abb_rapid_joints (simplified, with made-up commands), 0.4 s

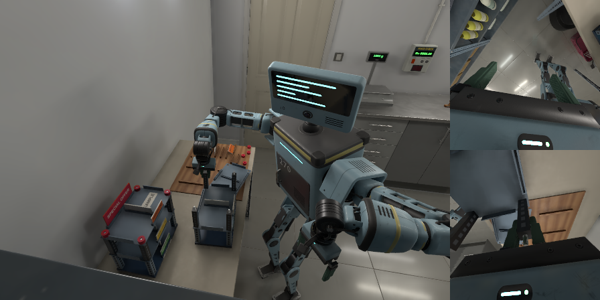R joints 106 41 -94 102 -88 100 -1, 447 -235 211, -10 -19 -98, 88 -47 0, 21. L joints 23 109 4 131 113 -88 40, 286 392 317, 0 0 -100, 0 -100 0, 110. Torso joints 498. Base. Camera 694 672 1032, -30 -76 -58, -93 37 0
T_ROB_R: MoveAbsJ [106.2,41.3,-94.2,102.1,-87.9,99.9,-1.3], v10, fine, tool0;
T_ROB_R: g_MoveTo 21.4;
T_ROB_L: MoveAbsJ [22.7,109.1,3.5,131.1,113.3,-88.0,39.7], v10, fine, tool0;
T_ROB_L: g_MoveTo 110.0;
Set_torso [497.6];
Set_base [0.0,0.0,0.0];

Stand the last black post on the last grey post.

T_ROB_R: MoveAbsJ [106.0,41.3,-94.2,102.0,-88.2,99.7,-1.3], v10, fine, tool0;
T_ROB_R: g_MoveTo 0.3;
T_ROB_L: MoveAbsJ [22.5,109.2,3.6,131.0,113.3,-87.9,39.7], v10, fine, tool0;
